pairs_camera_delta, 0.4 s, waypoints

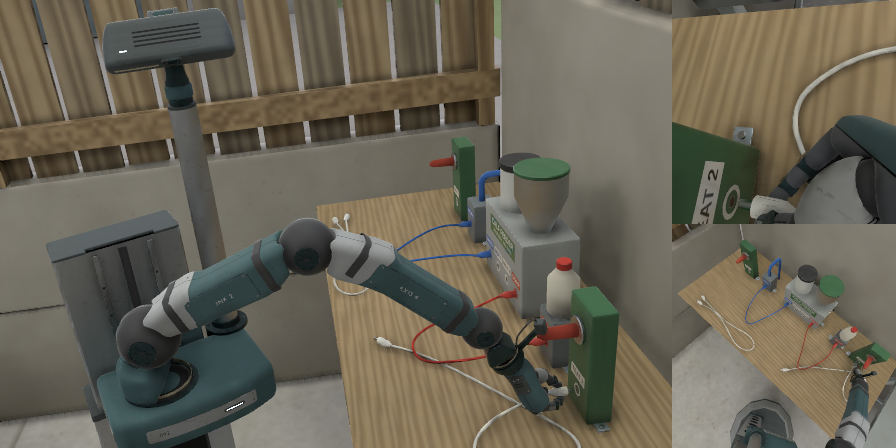R 433 329 1348, 72 18 67, 8 94 -33, 3, tips 16 34 124, 16 58 126, 7 45 63. Base. Camera 1780, -11 -90 -42

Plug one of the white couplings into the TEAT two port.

position x=+7 y=-2 z=+1 rotation rx=+0.3 ry=+0.2 rz=+0.6 grip=-3 thumb thumb_x=+4 thumb_y=+34 thumb_z=-16 index index_x=+6 index_y=-33 index_z=-18 middle middle_x=+0 middle_y=+0 middle_z=+0 | base forward=+0 left=+0 turn_left=+0.0
